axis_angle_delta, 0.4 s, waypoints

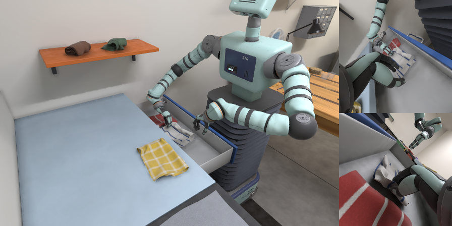R 407 -182 702, 0 31 -95, 0 95 31, 0, tips 13 35 103, 18 48 104, 4 48 104. L 381 60 812, 1 0 -100, -1 100 0, 29, tips 13 -18 104, 18 -60 105, 3 -60 105. Base. Camera 977 623 1414, -49 -69 -53, -83 56 3

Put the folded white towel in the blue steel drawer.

right position: 0.0 -0.2 -0.1; gripper: 0.0; thumb: 0.0 -0.1 0.0; index: -0.1 0.0 0.0; middle: 0.0 0.1 0.0
left rotation: 1.00 0.02 -0.03 0.2; gripper: 3.0; thumb: 0.0 0.0 0.0; index: 0.0 0.0 0.0; middle: 0.0 0.0 0.0
base: 0.0 -0.1 0.0
